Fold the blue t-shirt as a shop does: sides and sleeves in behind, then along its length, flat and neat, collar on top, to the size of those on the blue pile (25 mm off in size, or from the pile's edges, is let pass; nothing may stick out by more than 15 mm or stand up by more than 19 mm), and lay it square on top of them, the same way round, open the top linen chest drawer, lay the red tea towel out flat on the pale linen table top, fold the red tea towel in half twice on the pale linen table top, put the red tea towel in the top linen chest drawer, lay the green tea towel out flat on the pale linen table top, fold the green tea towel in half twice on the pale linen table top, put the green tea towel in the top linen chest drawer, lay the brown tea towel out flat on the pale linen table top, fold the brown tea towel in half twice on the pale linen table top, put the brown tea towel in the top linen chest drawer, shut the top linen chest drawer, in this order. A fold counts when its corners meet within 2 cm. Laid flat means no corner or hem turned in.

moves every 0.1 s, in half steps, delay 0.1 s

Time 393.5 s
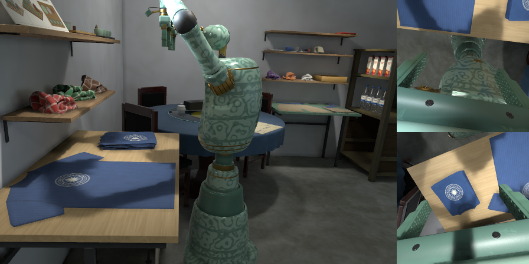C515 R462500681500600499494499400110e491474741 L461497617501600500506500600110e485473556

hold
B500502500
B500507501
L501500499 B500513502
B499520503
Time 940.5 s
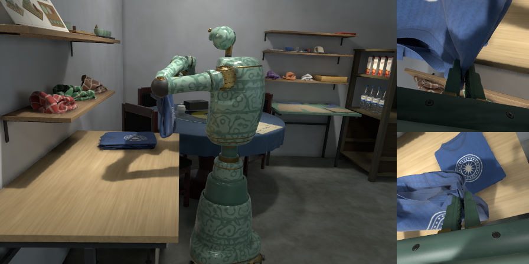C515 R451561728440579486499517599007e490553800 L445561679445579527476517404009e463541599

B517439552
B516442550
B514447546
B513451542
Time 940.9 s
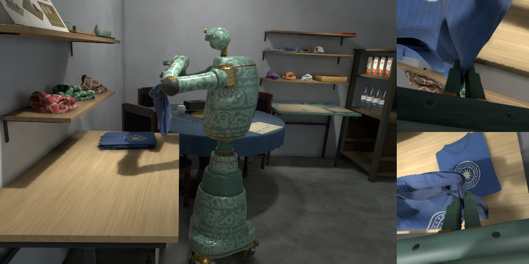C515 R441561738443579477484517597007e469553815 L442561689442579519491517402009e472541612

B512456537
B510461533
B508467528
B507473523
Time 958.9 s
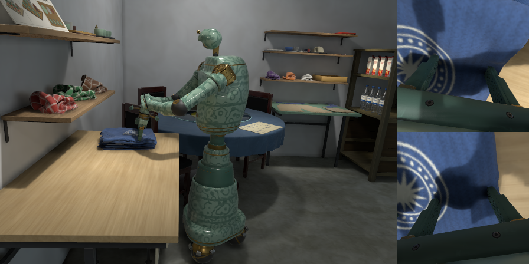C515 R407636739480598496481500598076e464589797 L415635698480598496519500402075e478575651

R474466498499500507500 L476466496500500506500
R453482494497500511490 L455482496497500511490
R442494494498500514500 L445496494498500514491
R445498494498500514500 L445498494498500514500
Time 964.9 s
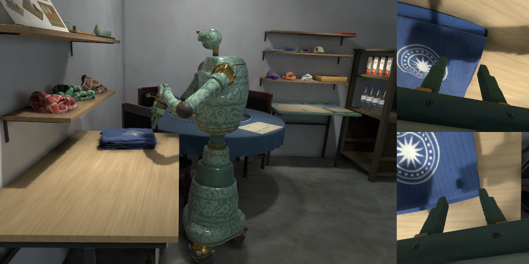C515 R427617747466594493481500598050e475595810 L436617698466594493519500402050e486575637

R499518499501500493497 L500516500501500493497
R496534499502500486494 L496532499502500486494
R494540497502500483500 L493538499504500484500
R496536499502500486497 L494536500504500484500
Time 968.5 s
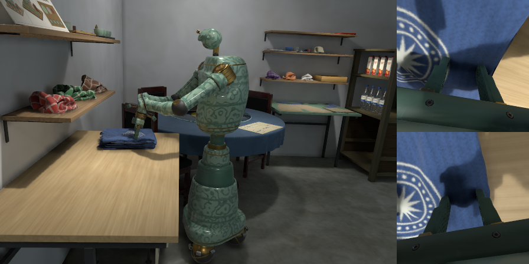C515 R399634742475597495481500598042e463588796 L409633694475597495519500402044e478574651

R457486490499500510500 L457486490499500510500
R450494489499500513500 L450492489497500511500
R457502490497500511503 L457502490497500511500
R472508492497500509503 L470510494499500510500
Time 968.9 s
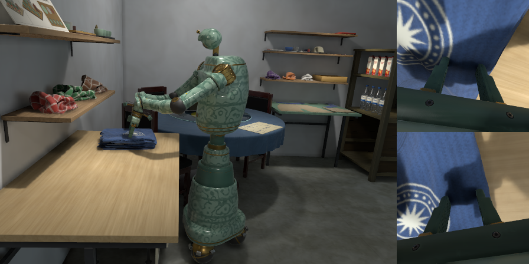C515 R390632740468595494481500598045e459585793 L400632691469595494519500402044e476572654

R486516498 L486516498
R496520499500500503497 L497520500
R500514500
L503506500
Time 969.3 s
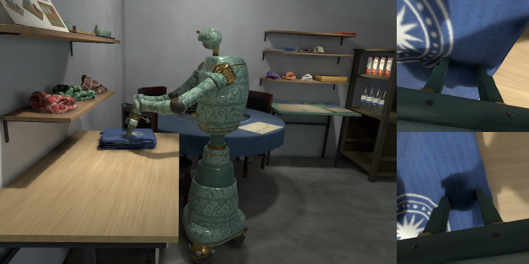C515 R388636739466594494481500598042e459585793 L398635691466594494519500402044e476573655

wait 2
L500500500
hold
R501500501500500500503
hold
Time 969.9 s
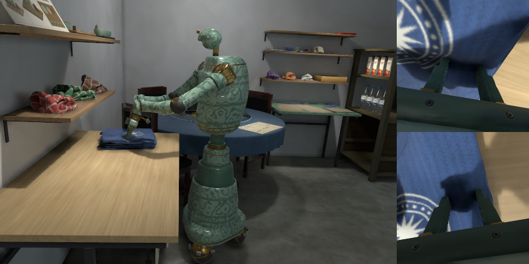C515 R388636739466594494481500598043e459585793 L398635691466594494519500402044e476573655

R500500500500500500497
hold
R501496499 L500498500
R501490499 L500492500
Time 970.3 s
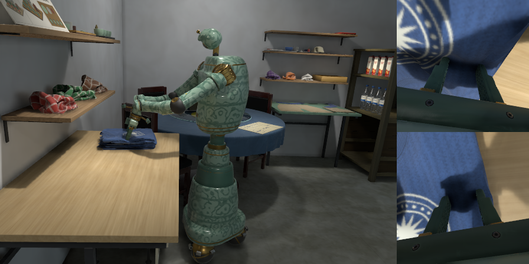C515 R388636739466594494481500598042e459585793 L398635691466594494519500402044e476573655

R496484499499500501500 L496486499499500501497
R484478499499500507500 L486478495499500507500
R470478497497500511497 L472478492497500511500
R456486491498500517500 L456486488496500518500
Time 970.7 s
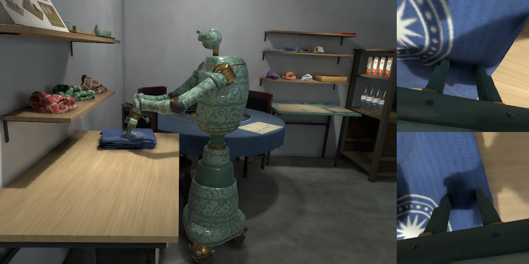C515 R386632739463593493481500598039e458584793 L396632690463593493519500402041e475572655

R453496488498500520500 L452496487496500521500
R459504491496500518500 L460504487498500517500
R473510494496500513500 L474510492497500511497
R489516497 L489516497499500507500
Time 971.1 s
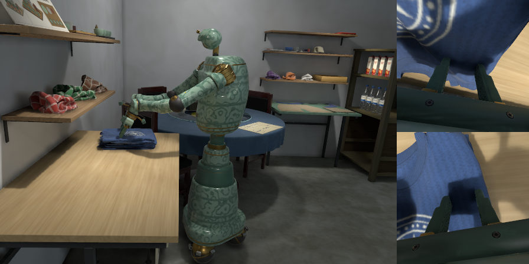C515 R377632737452587491481500598039e456582791 L387632688453588491519500402041e474571657

R499516499 L497516500
hold
R499492499 L499494499
R491478497500500503500 L491480497500500503500
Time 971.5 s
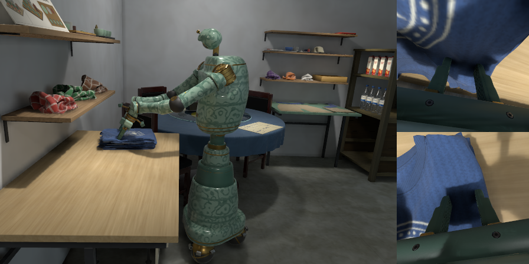C515 R376635737451587491481500598039e457582790 L386634688451587491519500402038e474571658

R479476496499500507500 L479476493499500507503
R469484492497500511500 L469484490497500511500
R463496490497500511500 L463494490497500511500
R464502491497500511500 L466502490497500511497
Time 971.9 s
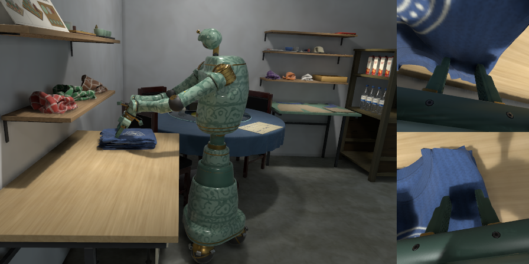C515 R371631735446584490481500598039e454579788 L381631686446584490519500402041e472569659

R476510494499500510500 L474508492497500509500
R489516497 L490516496499500504500
R499516499 L499518501
R501510499
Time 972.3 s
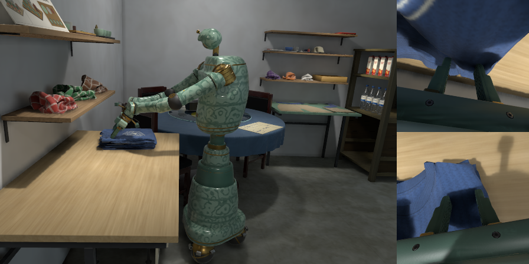C515 R366634734442581489481500598039e454578785 L376634685443581489519500402038e471569663

R500498500 L500498500
R496480499 L496480499500500503500
R486474498500500503497 L486474498499500504500
R476482494499500507500 L473482494499500507500
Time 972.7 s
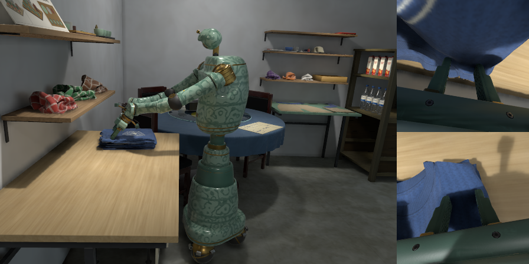C515 R365632734442581489481500598039e453577785 L375632684442580489519500402038e471568663

R469494492497500509500 L467494491499500507500
R467500491497500509500 L467500491499500507500
R476508494 L477506495499500507500
R489516497 L489514497
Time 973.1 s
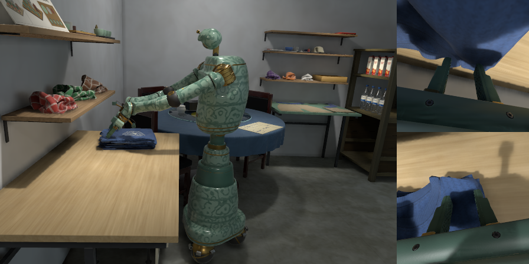C515 R359632732438577488481500598036e451572779 L369631683438578488519500402038e468565671

R499518499 L497518500
R501516499 L500516500
R501502499 L501502501
R501476501 L501476501500500500497
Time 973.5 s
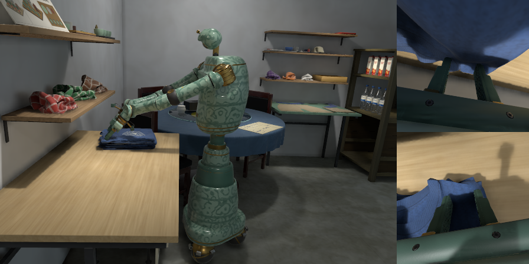C515 R358635732437577488481500598036e451572776 L368635683437577488519500402038e468565676

R507454504500500500507 L508456500500500500505
R516446504 L514446502501500499500
R527446506501500499506 L527446506500500497513
R540446510 L540446510500500497500
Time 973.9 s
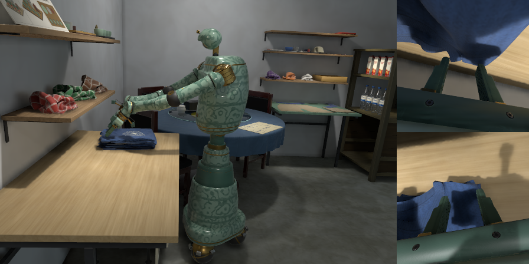C515 R360626733437577488481500598049e452575785 L370626683437577488519500402049e470566662

R553444517500500497505 L553446514500500497505
R567444519 L566446518
R577446521500500497506 L577448521500500497506
R587446522e531534540 L585448523501500496500
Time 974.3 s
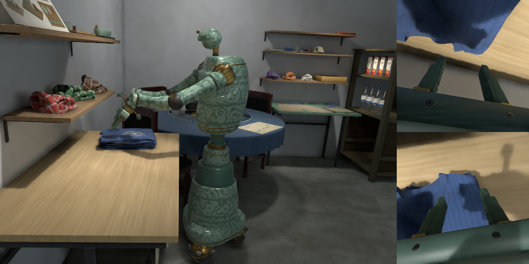C515 R372614736438578488481500598060e456581796 L382614686438578488519500402060e475569649

R573456519e526528528 L573458519
R539478512 L540476510
R510496504 L511496503
R500502500
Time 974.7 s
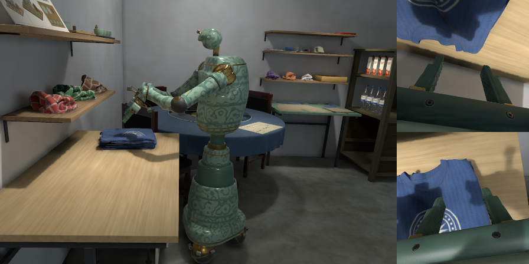C515 R384607739439578488481500598060e460585801 L394607690439578488519500402060e477570645

R500500500501500499500
hold
hold
R528506505501500493496 L527506506501500493496
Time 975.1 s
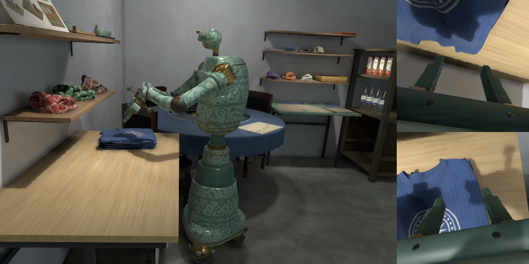C515 R384607739439578488481500598060e460585800 L393607690440579488519500402060e477570645

R557514510502500486492 L555514511503500489492
R568518512504500484500 L570518514502500486500e515510484
R568518512504500484496 L570518514504500484496e514510485
R567518514502500483500 L567518511502500483500
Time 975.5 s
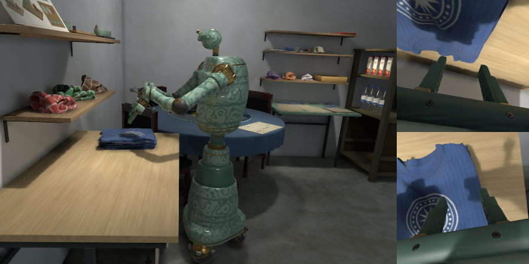C515 R395610741446584490481500598048e464589802 L404610692446583490519500402048e480572642

R567518514502502483496 L565518512502500483496
R568518512504502484500 L567518514502500483500
R564518511502500486500e531522502 L564516511502500486500
R541510509 L541510506501500490500
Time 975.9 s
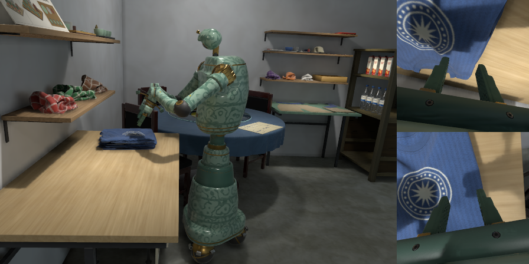C515 R409614744456589491481500598044e470594804 L418614695456589492519500402044e484575640

R516504504501500496500 L517504502
hold
hold
R516524501503500491494 L482524513503500491494
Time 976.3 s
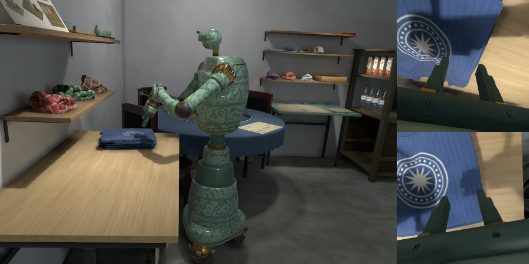C515 R412615744458590492481500598044e471594804 L422615695458591492519500402044e484575640

R530550503502500483488 L464548526504500484488
R533560503504500479500 L460556531504500482500
R526554505505500480494 L465550525504500482494
R523548502504500482500 L478544518505500480500
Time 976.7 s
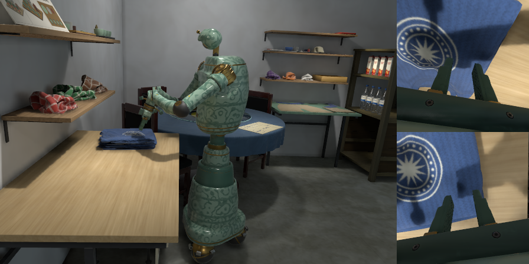C515 R417625745469595494481500598026e474596804 L415624700469595494519500402026e479576651

R518544501502500483500 L486540512504500482500
R510540501501500487500 L493538507503500489500
R504534501 L497534503
R503528500 L501528499
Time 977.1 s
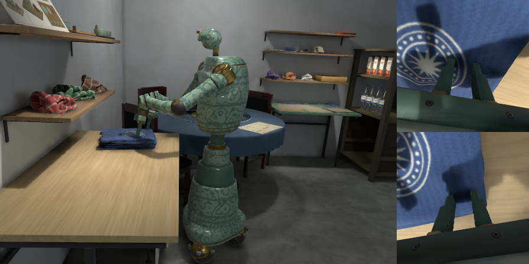C515 R420634745480598496481500598026e475597803 L412633702480598496519500402026e477576657

R501522499 L503522500
R500512500 L501514501
R500506500
hold
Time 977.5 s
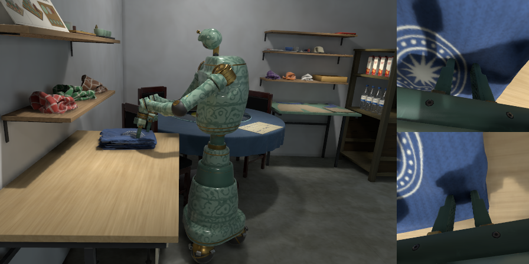C515 R420637745479598496481500598026e475597804 L412637702479598496519500402026e478577657

R500506500
L501506501
R501504501 L501502501
R501488501e503502494 L501486501
R497472500e498500490 L499470499
R484470496500500503500 L486468498500500503500
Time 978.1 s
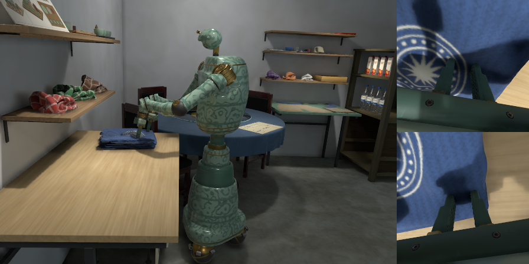C515 R420636746480598496481500598026e475597803 L412635702479598496519500402026e477576657

R470478494500500506500 L472478495499500504500
R459490491499500507500 L463490495499500507500
R455496493497500509500 L459496494497500509500
R467506494499500507500 L469504495499500507500
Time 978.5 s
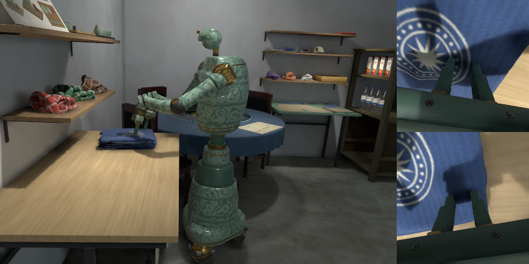C515 R413632744476597495481500598026e471595801 L406631701476597495519500402026e475573659

R482514496500500506500 L483514498
R493522499 L494522500500500503500
R497522500 L497524500
R501520501 L500520500
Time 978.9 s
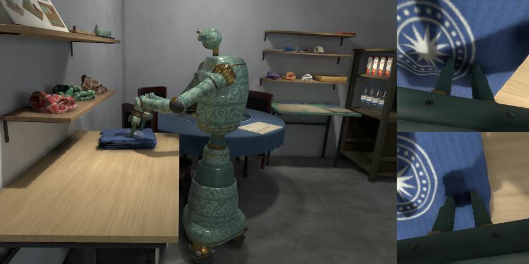C515 R410636743473596495481500598026e470594801 L402634700473596495519500402026e475574661

R503512500 L501512501
R503508500
L500508500
R501508501
